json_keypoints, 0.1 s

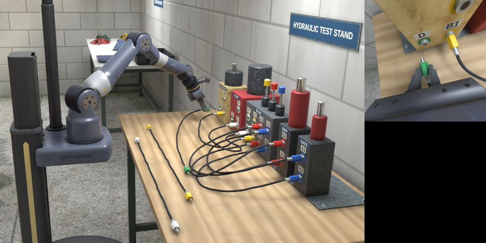R 685 296 65, 50 1 -87, 1 -100 0, 20. Base. Camera 45 -1804 694, 23 92 -30, 97 -23 2
{"arm": {"points": [625.4, 295.0, 169.2, 685.0, 316.0, 65.2, 685.5, 275.8, 65.2]}, "base": [0.0, 0.0, 0.000]}

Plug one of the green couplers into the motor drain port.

{"arm": {"points": [630.4, 288.4, 170.6, 690.1, 299.4, 66.5, 690.4, 279.2, 66.5]}, "base": [0.1, -0.2, 0.000]}
